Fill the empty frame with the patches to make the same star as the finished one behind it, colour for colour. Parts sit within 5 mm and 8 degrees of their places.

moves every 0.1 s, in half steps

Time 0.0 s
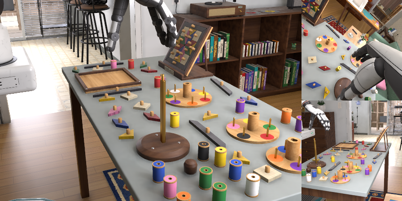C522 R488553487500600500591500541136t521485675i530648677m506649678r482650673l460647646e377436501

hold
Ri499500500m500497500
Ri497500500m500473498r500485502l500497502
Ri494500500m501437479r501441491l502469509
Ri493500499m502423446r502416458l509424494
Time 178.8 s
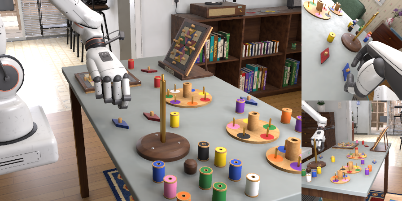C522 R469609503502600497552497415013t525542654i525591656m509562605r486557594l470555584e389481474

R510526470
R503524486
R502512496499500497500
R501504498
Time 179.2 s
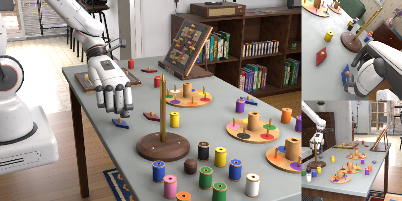C522 R470614499502600496552496415013t525542654i525591656m509562605r486557594l470555584e391481475

hold
hold
R502510501t500502500i500497500
R502520501t500505500i500495500
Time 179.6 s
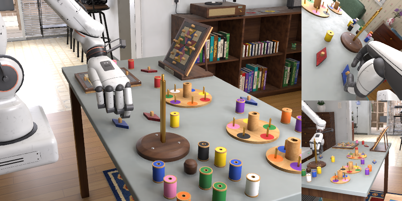C522 R471615499503600496552495415012t525543654i525591656m509562605r486557594l470555584e391481476

R500522500
R501520498i500495500
R501516498t500502500i501495500
R500510500i501495500
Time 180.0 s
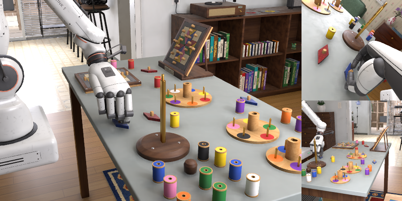C522 R471619499503600496552495415004t525548654i525585657m509562605r486557594l470555584e395481479

Rt500502500i501495500
Rt499503500i500495500
Rt499504500i500495500
Rt500499500i500499500
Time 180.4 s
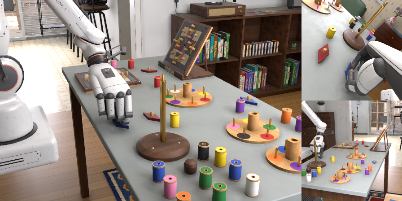C522 R471620499503600496552495415000t524549655i526580657m509562605r486557594l470555584e395481479

Rt501501499i501498498m500500499r500500499
Rt501503498i501496497m500500496r500500496l500501497
Rt501506497i501495497m500499495l501501496
Rm500500495r500500496
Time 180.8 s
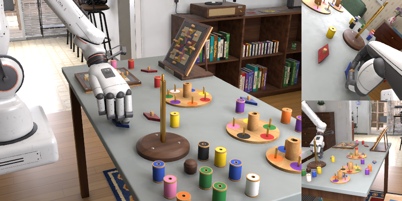C522 R471620499503600496552495415000t525550654i526579656m509562602r486557591l470556582e395481479

R499500497t501506498i501495498m500500495r500500496l501501496
Rm500500495r500500496
R500500500m500500496r500501496l500501497
R500500500m500500496r500501496l500501497
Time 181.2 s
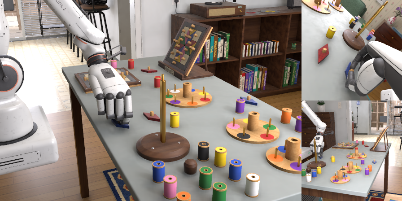C522 R471620499503600496552495415000t525551654i527579656m509562596r486557586l470557578e395481479

Rm500500496r500501496l500501497
hold
R500488500m500501496r499501497l500501497
R499470502
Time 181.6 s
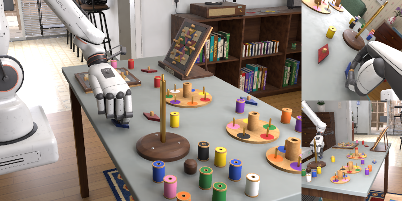C522 R471619499503600496552495415000t525551654i527579656m509562592r486558582l469558574e395481479

R494454515500496500500
R489446532500492500500m500502499r500502498
R482454555500490500500
R477476577499486502500
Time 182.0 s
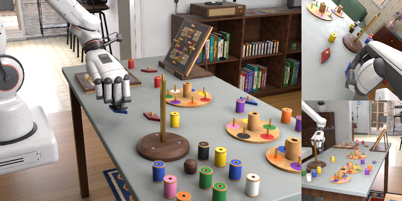C522 R468609506504600496556495417000t525551654i527579656m509564589r486560580l469559573e389481473

R473494593499482502500
R470502600501480503500
R469502602501480503500
R468500604502480501500
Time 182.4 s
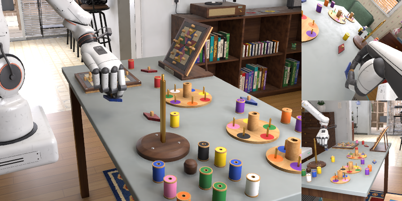C522 R462608526504600495567494426000t525551654i527579656m509564589r486560580l469559573e393481480

R468502606504480502500
R467502603503480503500
R468500604503478503500
R468500604504478502500
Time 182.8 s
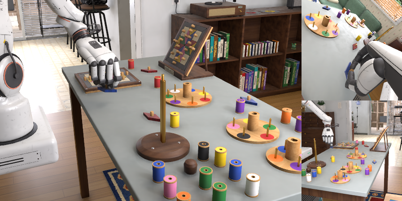C522 R455608549505600496577494437000t525551654i527579656m509564589r486560580l469559573e396483491

R468500604502480501500
R468500604502480501500
R469502602503480503500
R468502604503478503500
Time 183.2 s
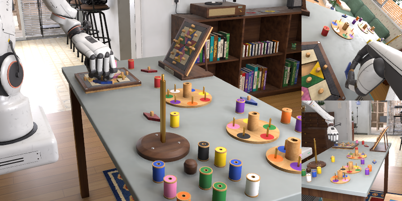C522 R448608572505600496586494449000t525551654i527579656m509564589r486560580l469559573e396486504

R468500604504478502500
R468500604504480502500
R469500602502480501500
R470500600502480501500
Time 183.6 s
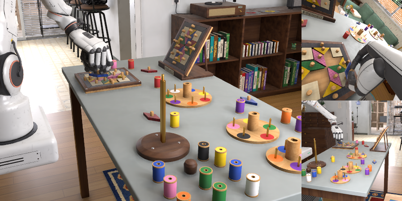C522 R441608594505600497592494462000t525551654i527579656m509564589r486560580l469559573e395491516

R474504584504482502500
R482512564504486502500
R488518540
R494524519503496499500
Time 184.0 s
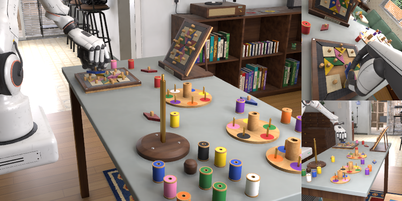C522 R436610608504600497595495471000t525551654i527579656m509564589r486560580l469559573e394496525

R498520506
hold
hold
hold
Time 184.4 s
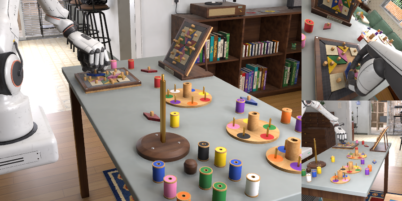C522 R436613609505600498596495472000t525551654i527579656m509564589r486560580l469559573e394497526

hold
R501500498
R501502498
R503506497
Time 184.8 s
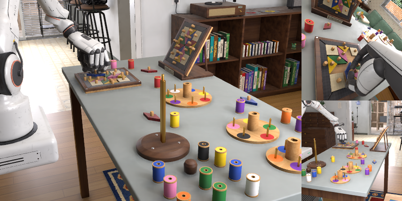C522 R436614609505600499596495472000t525551654i527579656m509564589r486560580l469559573e394497526

R503510497
R501510498
R499508497
R499508497
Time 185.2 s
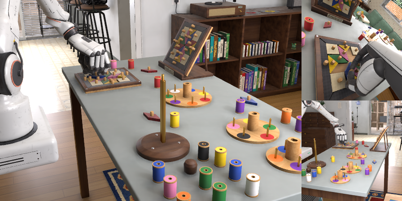C522 R437616609505600499596495472000t525551654i527579656m509564589r486560580l469559573e394498527

R500508500
R500508500
R501508498
R499506497
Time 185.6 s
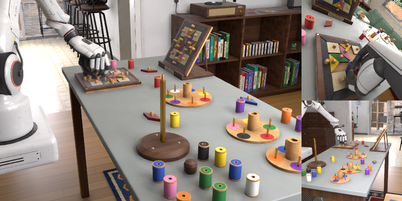C522 R437618609505600499596495472000t525551654i527579656m509564589r486560580l469559573e394499528

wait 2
R501500498
hold
Rt501504499i500496499r500501499
Rt500501500i500499500
Rt500499500i500501500r500499500
R501498498t500499500i500501500r500499500
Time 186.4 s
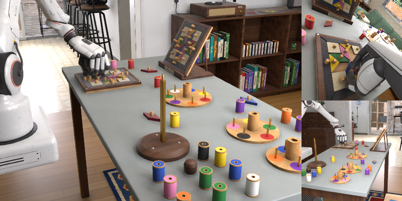C522 R437618609505600499596495472001t525550654i526580657m509564589r486560580l469559573e394499528

Rt500498500i500502500
Rt500497500i500502500
R499494497t500494501i499508500m500499502r500500502l500499502
R499478497t500492500i499510500m500499508r500499502
R502462496502502501500t500495500r500498508l501497507
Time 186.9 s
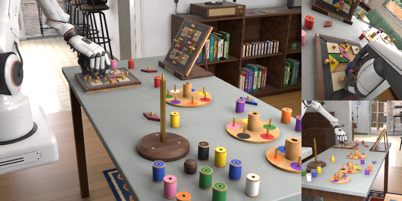C522 R437617609505600499596495472010t524544655i526587657m509563592r486559581l469558574e394498527

R508454486t500498500i499504500m499500509l501499505
R516458472500504500500m499499508
R529474449500510500500t500501500m500499507r500500503l500500502
R541490430500514500500m500500503r500500503l500500502
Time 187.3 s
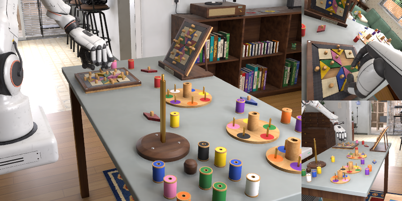C522 R440609603505600499594495468014t524542655i525591657m509562603r486558588l469557579e395494520

R550498415498514499500m500500502l500500502
R554498405498516499500m500500502r499500503l500500502
R555498403500518500500r499500503l500500502
R556498404498518499500l501500502
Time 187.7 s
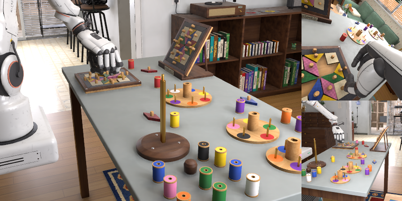C522 R452608584504600499590496457013t524542654i525591657m509562605r486557592l469557582e398488510

R556500404498518499500r500500502
R556500404498518499500l501499501
R555498402498518499500
R555498403499516497500l500499501
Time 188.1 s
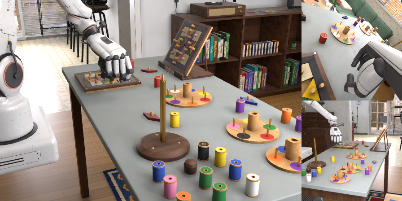C522 R464608564503600499584497446013t524542654i525591657m509562605r486557594l470556584e400485500

R555498403497518497500
R556498404496518498500
R556498404498518499500
R557500402498518499500
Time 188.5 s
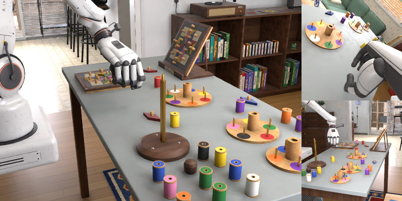C522 R476608543503600498576497435013t524542654i525591657m509562605r486557594l469556584e401483492

R556498404497516497500
R556498406497516497500
R556498406497518497500
R551502413496516498500
